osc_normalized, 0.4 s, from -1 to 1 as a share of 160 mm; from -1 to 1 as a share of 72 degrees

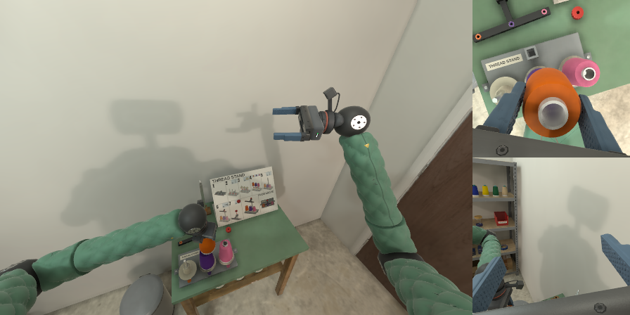R 619 -149 713, 18 98 -7, 94 -15 31, 110. L 535 108 256, 28 -6 -96, -22 -98 0, 58. Camera 152 -4 886, 84 -3 -54, -4 -100 0

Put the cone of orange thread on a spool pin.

[-0.001, 0.006, 0.001, 0.000, 0.000, 0.000, -1.00, -0.140, 0.491, -0.055, 0.001, 0.000, 0.090, 0.07]
